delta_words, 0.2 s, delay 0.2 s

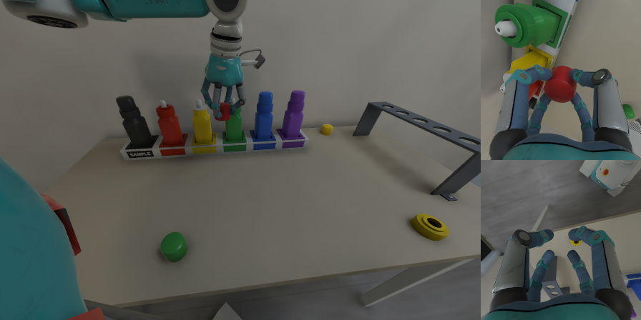R 447 91 28, 1 100 1, -59 0 80, 33, tips 0 -23 123, 23 0 123, 0 23 123, -23 0 123. L -46 151 413, -13 97 23, 95 19 -26, 37, tips 0 24 123, 25 0 122, 0 -27 122, -26 0 122. Base. Head 38 38. Camera 337, 0 62 79, 100 0 0

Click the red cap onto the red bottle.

R right 0 close 1i500500500m500500500r500500499 L left 104 up 36 away 41 ccw 23 tipleft 1 close 14t500472483i464500476m500538476r538500475 B500500500
